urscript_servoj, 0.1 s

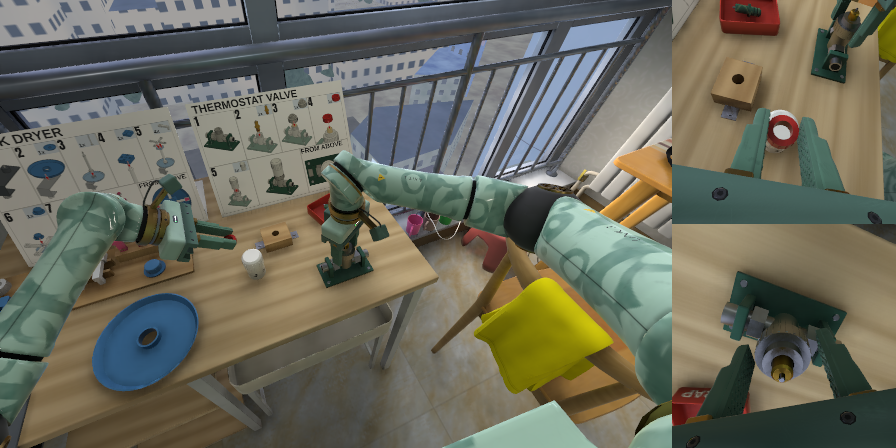R joints 69 30 -76 85 -148 105 161, 520 -160 75, 1 0 -100, -63 78 -1, 54. L joints 49 22 -34 76 105 -88 148, 574 78 141, 11 -76 -64, -99 -15 0, 25. Torso joints 320. Camera 149 -23 595, 64 -20 -74, -29 -96 0
servoj([1.2116, 0.5159, -1.3279, 1.4755, -2.5793, 1.8312, 2.8015]) # right
rq_move(129) # right
servoj([0.8616, 0.3788, -0.5958, 1.3261, 1.8394, -1.5314, 2.5781]) # left
rq_move(197) # left
set_torso([0.320])

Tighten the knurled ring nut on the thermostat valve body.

servoj([1.2525, 0.5186, -1.3886, 1.4706, -2.5256, 1.7924, 2.5294]) # right
rq_move(255) # left
